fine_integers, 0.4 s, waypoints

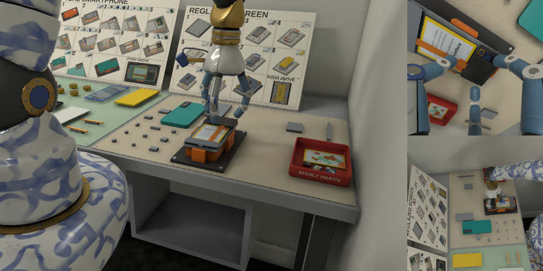R 448 -106 68, -5 -1 -100, 98 20 -5, 61, tips 0 -39 146, 33 19 146, -34 19 146. Base. Camera -152 -419 324, 78 46 -42, 52 -85 3
44809,-10577,6843,-19705,-24065,578,6132,0,-3856,14641,3346,1950,14646,-3351,1935,14640,0,0,0

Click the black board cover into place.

45573,-10564,6560,-19790,-24199,215,4883,0,-3196,14639,2741,1584,14645,-2747,1639,14639,5,-5,0
